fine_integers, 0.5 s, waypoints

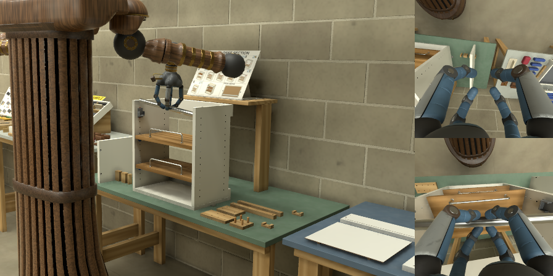R 529 -52 484, 2 13 -99, 81 58 9, 27, tips 0 -24 176, 21 -4 175, -3 23 176, -22 6 175. L 423 552 618, 20 0 -98, -69 71 -14, 50, tips 0 35 178, 35 0 179, 0 -35 178, -35 0 178. Base. Camera -1280 -1633 726, 79 58 -16, 59 -80 2
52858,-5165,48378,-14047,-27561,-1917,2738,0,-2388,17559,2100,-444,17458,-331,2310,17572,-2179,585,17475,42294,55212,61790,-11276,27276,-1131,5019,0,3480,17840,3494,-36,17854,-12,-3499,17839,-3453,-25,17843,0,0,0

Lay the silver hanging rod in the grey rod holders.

53019,-5046,46178,-14105,-27961,-646,1221,-300,-295,16264,-7,1653,16054,1654,-322,15764,104,-1660,15991,42314,55176,61882,-11295,27302,-1174,5035,0,3473,17839,3468,-121,17835,-17,-3506,17834,-3406,54,17841,22,-31,-2
